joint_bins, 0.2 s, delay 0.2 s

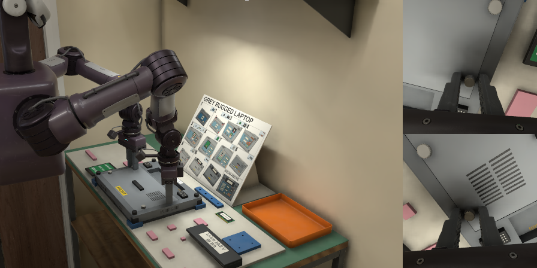R joints 116 13 -134 105 -47 16 -160, 446 -67 841, 0 0 -100, 38 93 0, 23. L joints 95 51 -107 113 -76 -3 167, 424 214 841, 0 0 -100, -28 96 0, 23. Torso joints 684. Base. Camera -70 -1274 1564, 43 83 -36, 89 -46 1

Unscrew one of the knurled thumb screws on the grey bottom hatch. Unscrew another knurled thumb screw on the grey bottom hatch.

128 129 128 129 128 128 128 53 128 128 128 128 128 128 128 52 128 128 128 128
